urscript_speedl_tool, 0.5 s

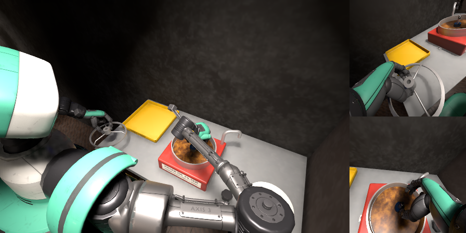R 75 624 521, -12 96 24, 87 -1 50, 50, tips 15 14 124, 24 79 125, 7 79 125, -10 40 66, -21 39 59. L -369 683 630, 24 94 -23, -68 -1 -73, 24, tips 15 -29 124, 24 -69 125, 5 -67 125, -10 -43 56, -22 -42 51. Base. Camera 804, -2 69 72, 100 2 0

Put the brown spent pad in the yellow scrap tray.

speedl(in_tool([0.009, -0.005, 0.003, 0.00, 0.01, 0.04]), a=5) # right
rq_move(122) # right
set_thumb([0.000, 0.000, 0.000]) # right
set_index([0.000, 0.000, 0.000]) # right
set_middle([0.000, 0.000, 0.000]) # right
set_ring([0.000, 0.000, 0.000]) # right
set_little([0.000, 0.000, 0.000]) # right
speedl(in_tool([-0.051, 0.026, 0.004, 0.00, 0.00, 0.01]), a=5) # left
rq_move(230) # left
set_thumb([0.000, 0.000, 0.000]) # left
set_index([0.000, 0.000, 0.000]) # left
set_middle([0.000, 0.000, 0.000]) # left
set_ring([0.000, 0.000, 0.000]) # left
set_little([0.000, 0.000, 0.000]) # left
set_base([0.000, 0.000, 0.000])
